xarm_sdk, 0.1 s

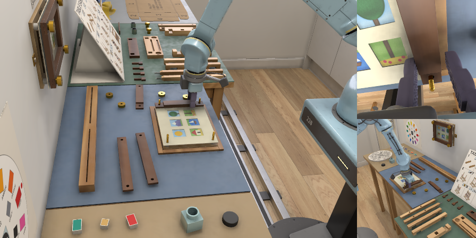R 487 -234 39, 1 0 -100, 1 -100 0, 31. Base. Camera 720 718 640, -16 -81 -56, -99 16 6
arm.set_servo_cartesian([487.1, -234.0, 38.9, 179.9, -0.4, 0.7])
arm.set_gripper_position(369)
base.move(0.0, 0.0, 0.0)

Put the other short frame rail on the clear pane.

arm.set_servo_cartesian([487.1, -234.0, 45.9, 179.9, -0.4, 0.7])
base.move(0.0, -0.2, 0.0)
